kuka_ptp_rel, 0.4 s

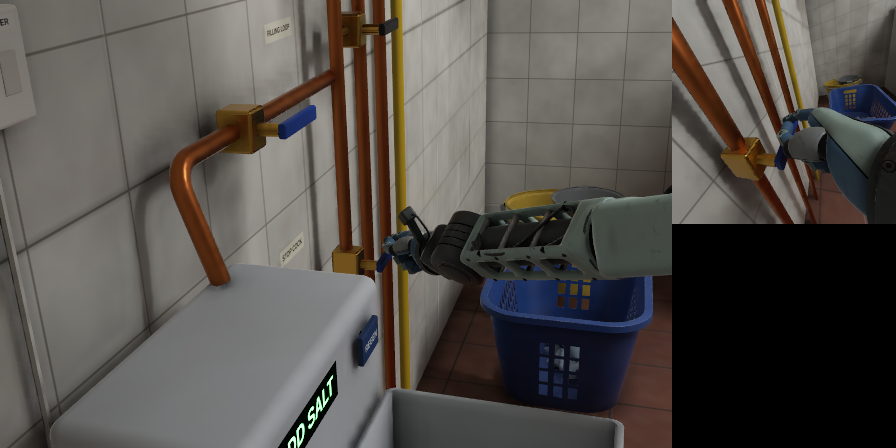R joints 42 -84 111 93 40 3 113, 288 745 624, 6 84 -54, 100 -4 4, 0, tips 28 65 79, 25 95 101, 5 34 54, -9 31 49, -19 32 46. Camera -837 396 1142, 87 33 -36, 33 -94 -5

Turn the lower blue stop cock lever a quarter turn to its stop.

PTP_REL {A1 0.10, A2 0.00, A3 0.00, A4 -0.10, A5 -0.01, A6 0.01, A7 -0.03}
SET_index({index_x -1.9, index_y -1.9, index_z 1.0})
